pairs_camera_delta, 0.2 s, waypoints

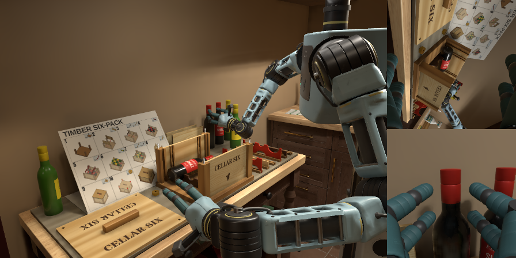R 105 -81 1471, -58 -39 72, 81 -18 55, 38, tips 18 -27 131, 19 27 131, -19 27 131, -19 -27 131. L -13 190 659, -40 8 91, -51 -85 -14, 112, tips 19 66 131, 19 -66 131, -19 -66 131, -19 66 131. Base. Camera 533, -3 -96 -27

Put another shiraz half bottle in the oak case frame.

R: position x=-19 y=-6 z=+25 rotation rx=+0.0 ry=+0.0 rz=-0.1 grip=+1 index index_x=+0 index_y=+1 index_z=+0 middle middle_x=+0 middle_y=+0 middle_z=+0 ring ring_x=+0 ring_y=+0 ring_z=+0 | L: position x=+0 y=+0 z=+0 | base forward=+0 left=+0 turn_left=+0.0
